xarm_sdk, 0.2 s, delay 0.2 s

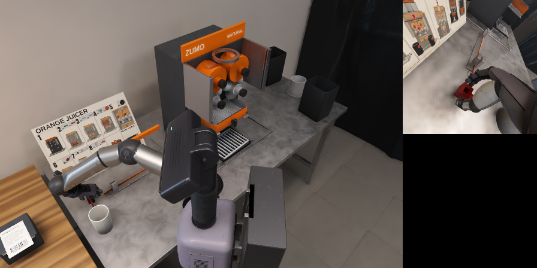R 565 -209 754, 25 -10 -96, -79 -60 -14, 40, tips 12 14 104, 20 66 105, 6 66 105, -9 34 55. Base. Camera -13 439 1775, 12 -73 -68, -99 -15 0
arm.set_servo_cartesian([565.3, -209.4, 753.6, -171.5, -13.2, -54.5])
arm.set_gripper_position(418)
arm.move_thumb(12.5, 13.6, 104.1)
arm.move_index(19.9, 65.6, 105.4)
arm.move_middle(5.5, 65.9, 105.4)
arm.move_ring(-8.8, 33.7, 55.0)
base.move(0.0, 0.0, 0.0)

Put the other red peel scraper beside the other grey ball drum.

arm.set_servo_cartesian([565.0, -209.5, 753.6, -171.5, -13.2, -54.5])
arm.set_gripper_position(306)
arm.move_thumb(12.5, 18.6, 104.1)
arm.move_index(19.9, 60.6, 105.4)
arm.move_middle(5.5, 59.8, 105.4)
arm.move_ring(-8.8, 33.7, 55.1)
base.move(0.0, 0.1, 0.0)
